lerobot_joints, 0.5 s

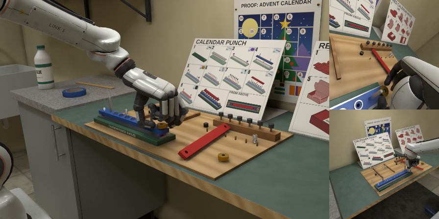R joints -5 -10 126 -60 58 66, 525 -71 909, 2 -4 -100, 62 -79 4, 19, tips 24 38 155, 24 95 156, 9 62 105, -14 57 92, -30 56 84. Torso joints 363. Base. Camera -57 -750 1229, 63 72 -28, 74 -67 -5
{"j1.pos": -4.7, "j2.pos": -10.4, "j3.pos": 126.3, "j4.pos": -59.8, "j5.pos": 57.8, "j6.pos": 66.4, "grip.pos": 14, "thumb_x.pos": 24.0, "thumb_y.pos": 38.3, "thumb_z.pos": 154.9, "index_x.pos": 24.0, "index_y.pos": 95.4, "index_z.pos": 156.4, "middle_x.pos": 9.0, "middle_y.pos": 61.9, "middle_z.pos": 104.9, "ring_x.pos": -13.7, "ring_y.pos": 56.9, "ring_z.pos": 91.8, "little_x.pos": -30.2, "little_y.pos": 55.9, "little_z.pos": 83.8, "t1.pos": 362.6, "forward.pos": 0.0, "left.pos": 0.0, "turn_left.pos": 0.0}

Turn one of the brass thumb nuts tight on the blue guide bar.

{"j1.pos": 0.5, "j2.pos": -14.1, "j3.pos": 129.3, "j4.pos": -48.6, "j5.pos": 43.9, "j6.pos": 48.6, "grip.pos": 14, "thumb_x.pos": 24.1, "thumb_y.pos": 38.2, "thumb_z.pos": 154.9, "index_x.pos": 24.3, "index_y.pos": 95.3, "index_z.pos": 156.9, "middle_x.pos": 9.0, "middle_y.pos": 62.1, "middle_z.pos": 105.0, "ring_x.pos": -13.7, "ring_y.pos": 57.1, "ring_z.pos": 93.0, "little_x.pos": -29.7, "little_y.pos": 55.2, "little_z.pos": 84.8, "t1.pos": 362.7, "forward.pos": 0.1, "left.pos": 0.0, "turn_left.pos": 0.0}
